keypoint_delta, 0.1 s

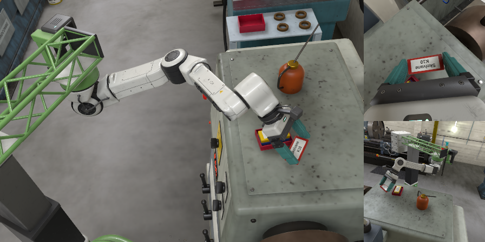R 234 878 627, 55 77 -33, -51 0 -86, 89. Camera 943, -9 75 65, 99 11 0

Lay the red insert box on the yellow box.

R498498526497500466473500494
